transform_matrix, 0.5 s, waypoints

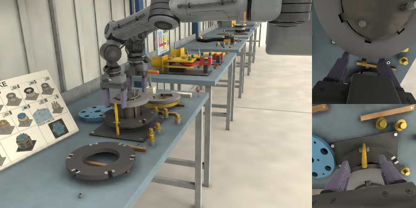R 641 -107 143, 0 5 -100, -100 0 0, 64. L 643 102 144, 0 -3 -100, -100 0 0, 64. Base. Camera 75 1121 523, 34 -88 -32, -94 -35 -3
right matrix: -0.004 -1.000 0.000 0.641 -0.999 0.004 0.046 -0.107 -0.046 0.000 -0.999 0.143; gripper: 0.064
left matrix: 0.001 -1.000 0.001 0.643 -0.999 -0.001 -0.035 0.102 0.035 -0.001 -0.999 0.144; gripper: 0.064
base: 0.000 0.000 0.000

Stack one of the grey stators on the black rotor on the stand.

right matrix: -0.008 -1.000 0.001 0.640 -0.997 0.008 0.073 -0.098 -0.073 0.000 -0.997 0.087
left matrix: -0.004 -1.000 0.001 0.641 -0.998 0.004 -0.063 0.092 0.063 -0.001 -0.998 0.088
